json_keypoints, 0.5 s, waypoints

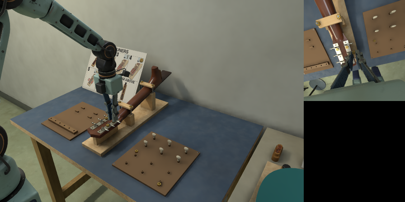R 488 77 135, 1 0 -100, 10 -99 0, 11. Base. Camera -5 -602 672, 64 59 -50, 67 -74 -2
{"arm": {"points": [486.9, 76.9, 255.2, 486.4, 92.5, 135.2, 489.6, 61.3, 135.2]}, "base": [0.0, 0.0, 0.000]}

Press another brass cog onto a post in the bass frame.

{"arm": {"points": [462.8, 143.3, 239.7, 462.5, 153.6, 119.7, 464.6, 133.7, 119.7]}, "base": [-0.2, 0.4, 0.000]}
